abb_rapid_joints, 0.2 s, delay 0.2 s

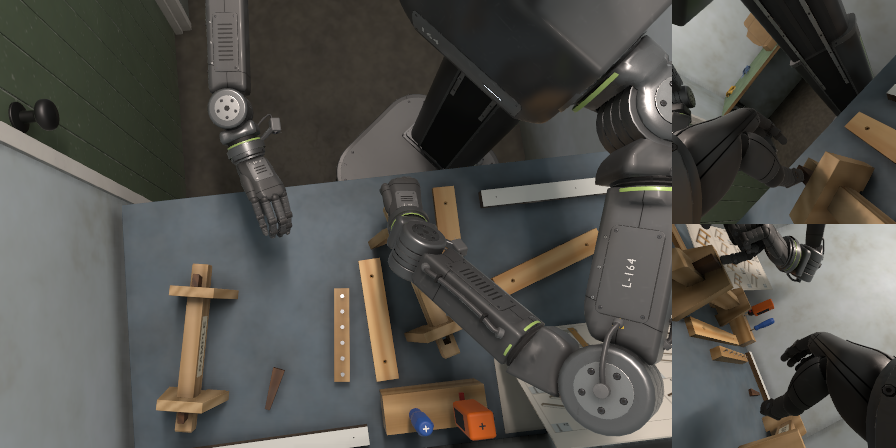R joints 22 52 -56 105 138 -19 -119, 452 -80 151, 50 50 -71, 1 81 58, 58, tips 13 4 105, 18 75 106, 4 75 105, -11 75 102, -23 75 92. L joints 87 38 -126 123 108 -36 -74, 267 59 146, 1 -8 -100, 71 70 -5, 25, tips 13 -13 105, 13 -65 105, 5 -36 62, -8 -34 56, -18 -33 50. Torso joints 841. Base. Camera 474 100 1062, -10 -10 -99, -70 71 0
T_ROB_R: MoveAbsJ [21.6,51.6,-55.6,105.0,137.5,-19.4,-119.0], vmax, fine, tool0;
T_ROB_R: g_MoveTo 58.2;
T_ROB_R: Set_thumb [12.9,4.1,104.6];
T_ROB_R: Set_index [17.7,74.9,105.6];
T_ROB_R: Set_middle [3.7,74.8,105.4];
T_ROB_R: Set_ring [-10.8,74.8,102.3];
T_ROB_R: Set_little [-22.8,74.7,91.7];
T_ROB_L: MoveAbsJ [87.1,38.4,-125.7,123.4,108.3,-35.7,-74.5], vmax, fine, tool0;
T_ROB_L: g_MoveTo 24.7;
T_ROB_L: Set_thumb [12.6,-13.2,105.3];
T_ROB_L: Set_index [12.8,-64.6,105.1];
T_ROB_L: Set_middle [5.2,-36.3,62.3];
T_ROB_L: Set_ring [-8.5,-33.9,55.5];
T_ROB_L: Set_little [-18.1,-33.0,49.9];
Set_torso [840.8];
Set_base [0.0,0.0,0.0];

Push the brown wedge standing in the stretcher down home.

T_ROB_R: MoveAbsJ [21.7,51.5,-55.6,104.9,137.5,-19.5,-119.0], vmax, fine, tool0;
T_ROB_R: Set_thumb [12.9,4.4,104.6];
T_ROB_R: Set_index [17.7,75.1,105.6];
T_ROB_R: Set_middle [3.8,75.0,105.4];
T_ROB_R: Set_ring [-10.7,74.9,102.2];
T_ROB_R: Set_little [-23.3,76.8,91.0];
T_ROB_L: MoveAbsJ [84.2,36.4,-125.9,121.0,106.7,-34.2,-74.5], vmax, fine, tool0;
T_ROB_L: g_MoveTo 23.7;
T_ROB_L: Set_thumb [12.6,-14.2,104.3];
T_ROB_L: Set_index [12.9,-64.7,104.9];
T_ROB_L: Set_middle [5.2,-36.3,62.4];
T_ROB_L: Set_little [-17.7,-33.1,49.7];
